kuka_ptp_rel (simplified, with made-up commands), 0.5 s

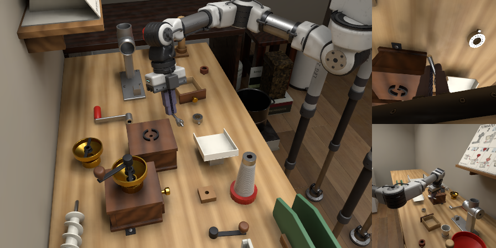R joints 74 93 -84 95 -70 88 105, 723 -166 92, 2 31 -95, -99 -12 -6, 7. Torso joints 617. Camera 1043 549 714, -35 -67 -66, -89 46 0

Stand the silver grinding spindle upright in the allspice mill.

PTP_REL {A1 -2.58, A2 11.58, A3 1.95, A4 8.68, A5 -13.76, A6 2.14, A7 -10.46}
GRIP(0.0)
SET_torso({t1 -1.2})
